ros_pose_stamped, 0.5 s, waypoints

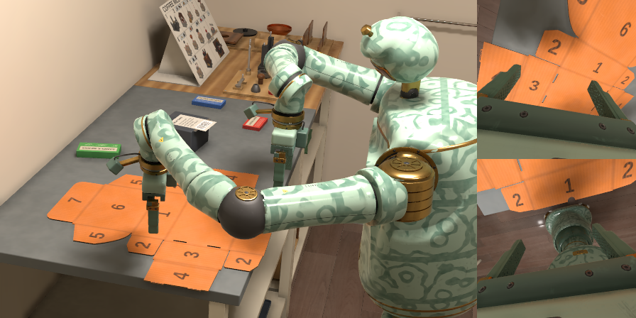R 344 55 1033, 0 0 -100, 0 -100 0, 110. L 598 167 967, 7 -25 -96, 23 -94 26, 110. Base. Camera 147 1577 1781, 17 -89 -42, -97 -22 5
right_pose: {position: {x: 0.3440, y: 0.0548, z: 1.0334}, orientation: {x: 1.000, y: 0.000, z: -0.001, w: 0.000}}
right_gripper: {position: 0.1100}
left_pose: {position: {x: 0.5983, y: 0.1669, z: 0.9672}, orientation: {x: 0.984, y: 0.121, z: 0.021, w: 0.131}}
left_gripper: {position: 0.1100}
base: {forward: 0.0000, left: 0.0000, turn_left: 0.000}

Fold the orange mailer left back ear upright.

right_pose: {position: {x: 0.3442, y: 0.0548, z: 1.0336}, orientation: {x: 1.000, y: 0.000, z: -0.001, w: 0.000}}
left_pose: {position: {x: 0.5941, y: 0.2178, z: 0.9799}, orientation: {x: 1.000, y: -0.002, z: 0.002, w: 0.000}}
base: {forward: 0.0000, left: 0.0001, turn_left: 0.000}
